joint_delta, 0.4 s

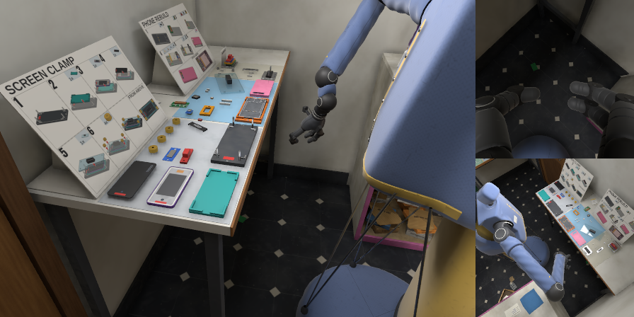R joints 94 63 -146 129 -36 -53 -100, 507 -439 586, 37 -18 -91, -53 -85 -5, 48, tips 0 -36 158, 15 34 160, -15 34 160. Torso joints 607. Base. Camera 107 823 1366, 42 -71 -56, -86 -51 0

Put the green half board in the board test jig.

R372413488435725431284501t500500500i500500500m500500500 B500500500
